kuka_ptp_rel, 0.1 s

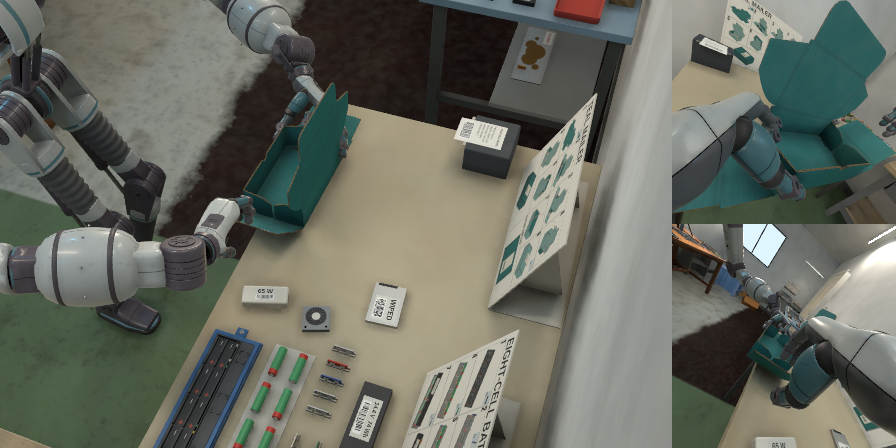R joints 60 67 -49 98 130 -64 -83, 612 -293 961, 7 40 -92, -1 92 40, 55, tips 21 20 153, 30 96 154, 6 95 154. L joints 27 42 -28 110 74 -32 32, 613 79 867, -5 -86 -50, -100 8 -4, 95, tips 22 9 152, 30 -52 80, 13 -162 146. Torso joints 502. Base. Camera 1212 -1196 2352, -23 57 -79, 94 34 -3

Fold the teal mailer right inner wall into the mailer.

R: PTP_REL {A1 -1.52, A2 -1.76, A3 -0.20, A4 -3.24, A5 3.53, A6 -1.41, A7 -3.89}
R: GRIP(55.1)
L: GRIP(91.6)
